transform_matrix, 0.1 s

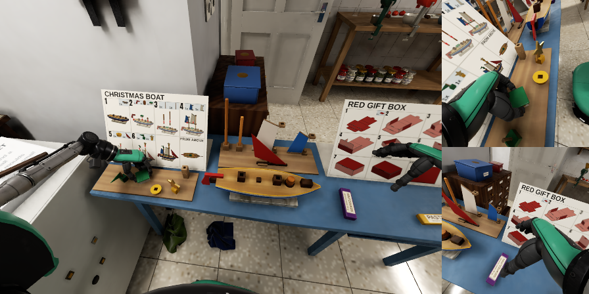R 505 -378 196, 3 43 -90, 99 10 8, 96, tips 15 -12 123, 21 106 124, 4 106 125, -13 107 122, -28 104 102. L 431 403 29, -16 -18 -97, -66 75 -3, 23, tips 15 -19 124, 16 -69 125, 7 -44 71, -10 -40 63, -21 -39 57. Base. Head 12 45. Camera 93 17 632, 67 15 -73, 21 -98 -1
right matrix: -0.124 0.992 0.033 0.505 0.897 0.097 0.432 -0.378 0.425 0.083 -0.901 0.196; gripper: 0.096; thumb: 0.015 -0.012 0.123; index: 0.021 0.106 0.124; middle: 0.004 0.106 0.125; ring: -0.013 0.107 0.122; little: -0.028 0.104 0.102
left matrix: -0.737 -0.658 -0.157 0.431 -0.634 0.752 -0.180 0.403 0.237 -0.033 -0.971 0.029; gripper: 0.023; thumb: 0.015 -0.019 0.124; index: 0.016 -0.069 0.125; middle: 0.007 -0.044 0.071; ring: -0.010 -0.040 0.063; little: -0.021 -0.039 0.057
base: 0.000 0.000 0.000
head: 0.213 0.787

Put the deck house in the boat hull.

left matrix: -0.734 -0.661 -0.157 0.431 -0.637 0.750 -0.181 0.403 0.237 -0.033 -0.971 0.035; gripper: 0.008; thumb: 0.016 -0.032 0.122; index: 0.017 -0.054 0.122; middle: 0.007 -0.044 0.068; ring: -0.010 -0.040 0.061; little: -0.020 -0.040 0.055
base: 0.000 0.000 -0.001
